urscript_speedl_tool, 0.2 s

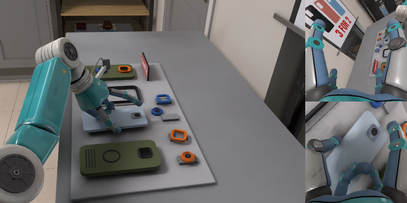R -67 481 638, 54 83 14, 26 0 -97, 71, tips 0 -43 123, 73 0 123, 0 41 124, 17 0 79. L -229 117 1041, 64 7 -77, -77 -4 -64, 126, tips 0 73 123, 73 0 123, 0 -73 123, -73 0 123. Base. Camera 511, 4 55 83, 100 -6 0

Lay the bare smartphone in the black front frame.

speedl(in_tool([0.045, -0.005, -0.066, 0.00, 0.00, 0.00]), a=5) # right
rq_move(143) # right
set_thumb([0.000, 0.000, 0.000]) # right
set_index([0.000, 0.000, 0.000]) # right
set_middle([0.000, 0.000, 0.000]) # right
set_ring([0.000, 0.000, 0.000]) # right
speedl(in_tool([0.000, 0.000, 0.000, 0.00, 0.00, 0.00]), a=5) # left
rq_move(0) # left
set_thumb([0.000, 0.000, 0.000]) # left
set_index([0.000, 0.000, 0.000]) # left
set_middle([0.000, 0.000, 0.000]) # left
set_ring([0.000, 0.000, 0.000]) # left
set_base([0.000, 0.000, 0.00])
